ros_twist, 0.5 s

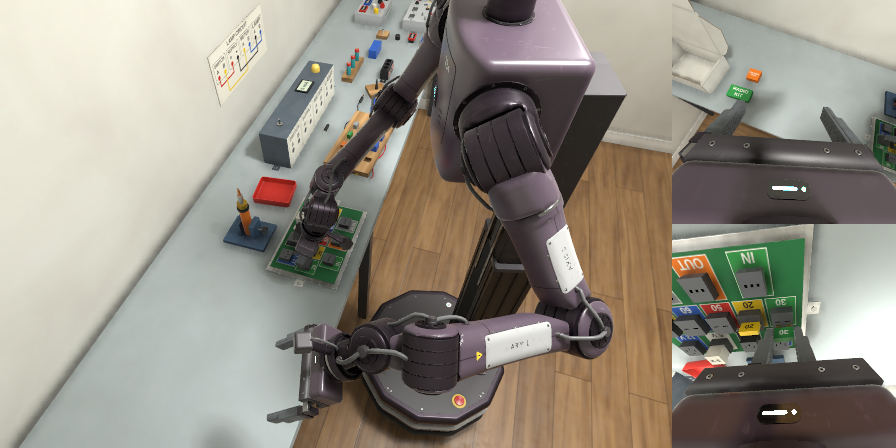R 427 25 66, 29 -9 -95, 27 96 -1, 28. L 397 456 322, 75 2 -66, 4 -100 1, 110. Base. Camera 269 721 1051, 6 -63 -77, -100 -6 -3

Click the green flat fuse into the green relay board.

right_twist: {linear: {x: -0.002, y: -0.003, z: -0.001}, angular: {x: 0.00, y: 0.00, z: 0.00}}
right_gripper: {position: 0.017}
left_twist: {linear: {x: 0.000, y: 0.000, z: 0.000}, angular: {x: 0.00, y: 0.00, z: 0.00}}
left_gripper: {position: 0.110}
cmd_vel: {linear: {x: 0.000, y: 0.000}, angular: {z: 0.000}}
